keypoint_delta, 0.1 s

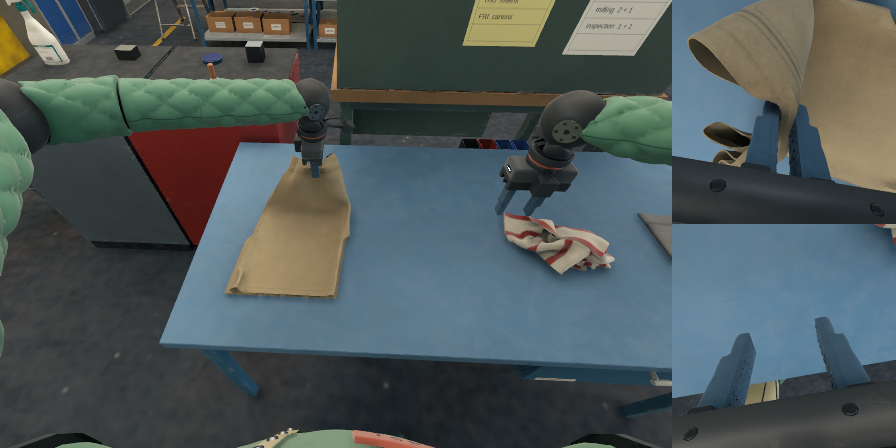R 376 489 444, 0 100 -1, 100 0 -4, 50. L -55 553 641, 0 100 8, -4 8 -100, 10. Base. Head 0 50. Camera 1521, 0 77 64, 100 0 0

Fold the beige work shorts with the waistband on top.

R500500500 L498485474502499517501499497
